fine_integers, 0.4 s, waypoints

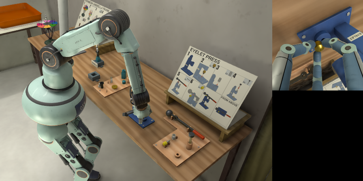R 408 14 783, -1 45 -89, 0 89 45, 18, tips 0 -14 146, 17 9 147, -16 8 146. Camera 536 -975 1689, -13 80 -59, 98 17 1
40774,1373,78339,-36,-30487,-7186,1790,0,-1380,14605,1703,902,14703,-1581,814,14622

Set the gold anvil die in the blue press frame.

40718,2814,78031,-65,-30487,-7192,322,0,-1200,14520,968,759,14448,-892,543,14370
